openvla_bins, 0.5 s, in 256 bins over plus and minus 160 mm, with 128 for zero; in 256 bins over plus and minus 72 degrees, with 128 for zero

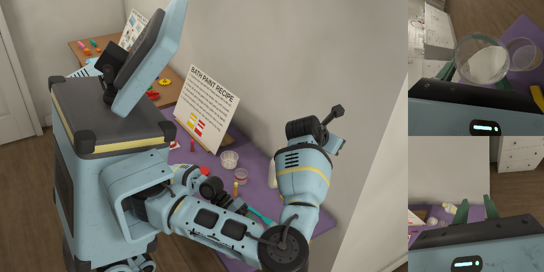R 371 17 1035, 61 13 78, 66 45 -60, 35. L 164 341 1266, 66 74 -13, -50 55 66, 76. Base. Camera 1127, 0 -79 -61

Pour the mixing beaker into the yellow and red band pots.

128 128 128 128 128 128 80 128 128 128 129 130 126 170 128 128 128
